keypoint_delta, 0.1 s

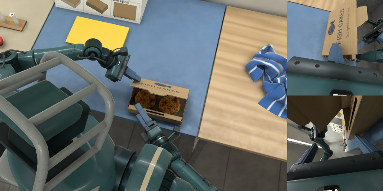R -49 1096 418, -53 -3 84, 1 100 5, 110. L -56 1065 543, 71 66 -23, -31 1 -95, 0. Base. Camera 1184, -3 91 40, 100 3 0

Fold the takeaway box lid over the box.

R500500501501500499501500500 L505509481481518500484518509 B500500500
